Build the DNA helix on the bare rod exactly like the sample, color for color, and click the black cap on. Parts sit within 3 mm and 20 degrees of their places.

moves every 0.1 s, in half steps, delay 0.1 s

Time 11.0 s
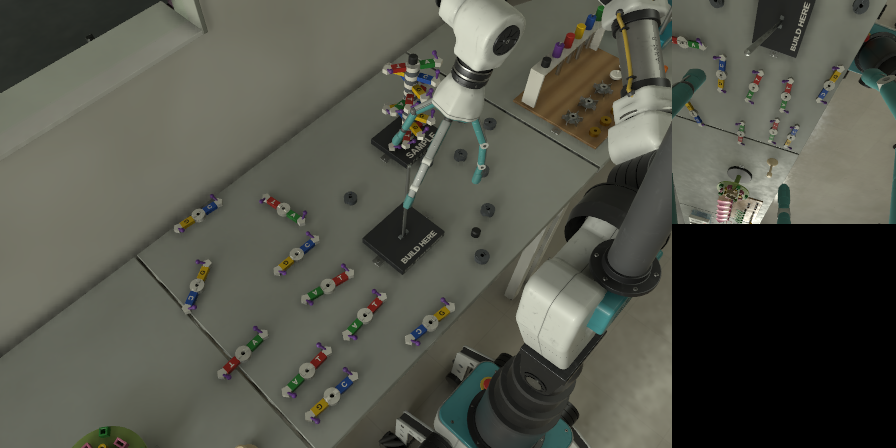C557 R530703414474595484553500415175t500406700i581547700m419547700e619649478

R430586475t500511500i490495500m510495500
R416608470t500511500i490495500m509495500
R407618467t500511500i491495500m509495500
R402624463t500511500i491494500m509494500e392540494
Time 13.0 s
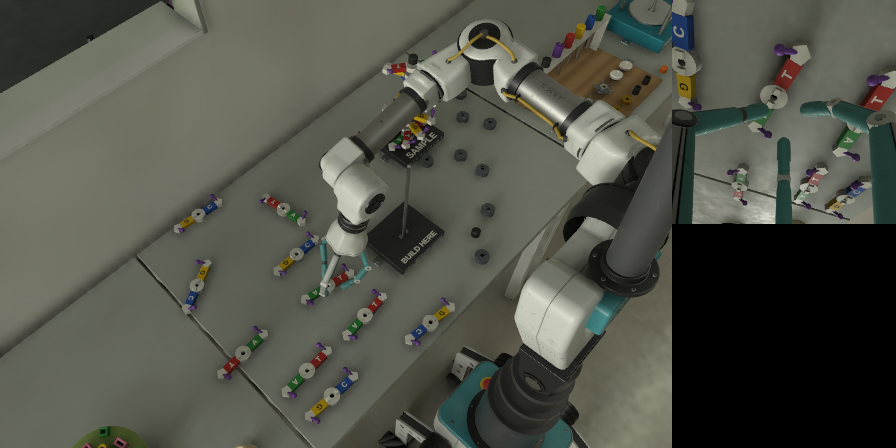C557 R482777397474595484553500415035t500477698i521512698m479512698e562680467

hold
hold
hold
Rt500484500i490495501m510494501
hold
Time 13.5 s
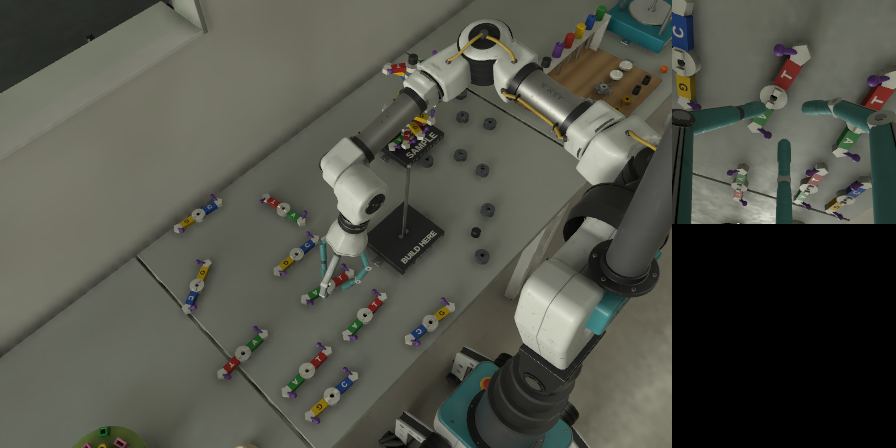C557 R482777397474595484553500415045t500470700i525514700m476514700e562681467

Rt500487500i489494501m511494501
Ri488493499m512493499
hold
Rm505497499
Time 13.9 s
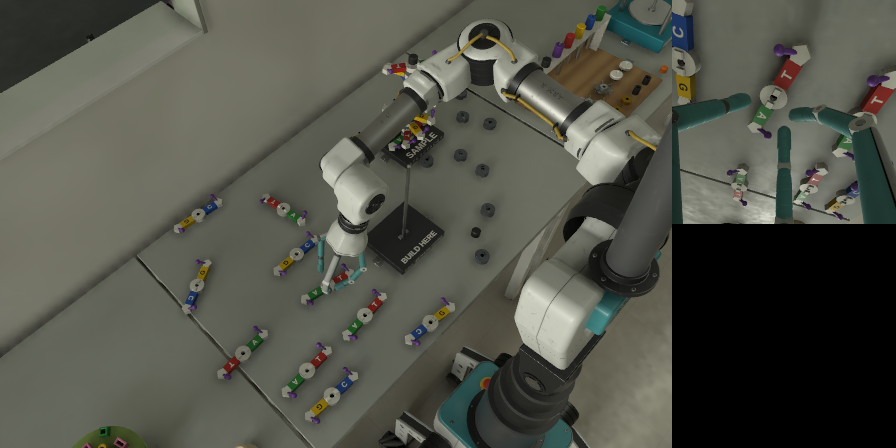C557 R482777397474595484553500415031t500454700i509505700m492505700e562681467

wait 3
R501504497502500499500
R501512497
R499522496
R501530497
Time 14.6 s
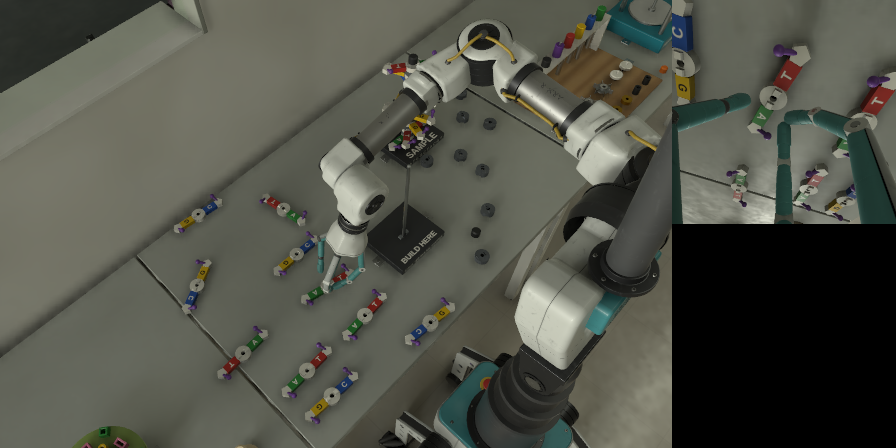C557 R482778397475595484553500415028t500454700i506504700m494504700e561681467

R501532497
R501530497
R499524498
R499516498
